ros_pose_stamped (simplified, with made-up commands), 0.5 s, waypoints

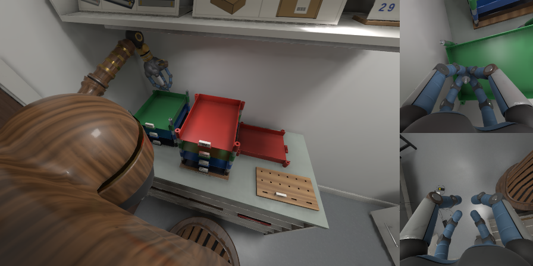R 244 -535 237, -46 -24 -85, 56 67 -49, 38, tips 0 -29 179, 29 0 179, 0 29 179, -29 0 179. L 579 690 319, 26 -23 -94, -60 -80 3, 13, tips 0 16 179, 17 1 178, 0 -17 178, -16 1 178. Base. Head 38 49. Camera 95 48 771, 51 40 -76, 61 -79 0
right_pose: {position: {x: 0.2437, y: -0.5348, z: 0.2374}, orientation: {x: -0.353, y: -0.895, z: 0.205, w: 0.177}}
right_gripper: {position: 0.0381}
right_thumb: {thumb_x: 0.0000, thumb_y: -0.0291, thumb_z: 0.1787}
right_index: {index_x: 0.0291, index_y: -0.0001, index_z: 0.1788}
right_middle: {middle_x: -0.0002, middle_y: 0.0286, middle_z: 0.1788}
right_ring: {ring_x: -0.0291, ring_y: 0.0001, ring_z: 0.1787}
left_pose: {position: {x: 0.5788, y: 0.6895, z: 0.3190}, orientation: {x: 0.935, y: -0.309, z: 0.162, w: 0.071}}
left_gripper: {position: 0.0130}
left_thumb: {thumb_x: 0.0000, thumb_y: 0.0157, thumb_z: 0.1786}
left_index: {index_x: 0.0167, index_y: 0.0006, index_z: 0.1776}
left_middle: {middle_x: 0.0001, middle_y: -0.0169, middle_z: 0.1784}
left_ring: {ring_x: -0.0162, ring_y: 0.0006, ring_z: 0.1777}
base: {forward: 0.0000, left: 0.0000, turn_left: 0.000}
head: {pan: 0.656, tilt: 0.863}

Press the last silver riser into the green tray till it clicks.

right_pose: {position: {x: 0.2438, y: -0.5347, z: 0.2374}, orientation: {x: -0.353, y: -0.895, z: 0.205, w: 0.178}}
right_gripper: {position: 0.0377}
right_thumb: {thumb_x: 0.0000, thumb_y: -0.0297, thumb_z: 0.1788}
right_index: {index_x: 0.0295, index_y: -0.0004, index_z: 0.1792}
right_middle: {middle_x: -0.0004, middle_y: 0.0286, middle_z: 0.1788}
right_ring: {ring_x: -0.0290, ring_y: 0.0002, ring_z: 0.1787}
left_pose: {position: {x: 0.5859, y: 0.7896, z: 0.2926}, orientation: {x: 0.965, y: -0.251, z: 0.072, w: 0.026}}
left_gripper: {position: 0.0005}
left_thumb: {thumb_x: -0.0010, thumb_y: -0.0084, thumb_z: 0.1625}
left_index: {index_x: -0.0118, index_y: 0.0026, index_z: 0.1581}
left_middle: {middle_x: 0.0001, middle_y: 0.0146, middle_z: 0.1559}
left_ring: {ring_x: 0.0093, ring_y: 0.0026, ring_z: 0.1602}
base: {forward: -0.0001, left: 0.0000, turn_left: 0.000}
